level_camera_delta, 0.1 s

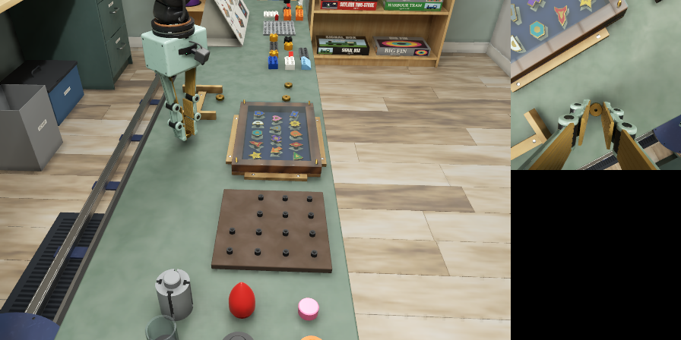R -173 546 913, 0 100 1, -65 1 -76, 23. Base. Camera 589, 0 60 80, 100 0 0

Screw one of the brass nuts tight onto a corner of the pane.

R501486500500500500477 B500500500
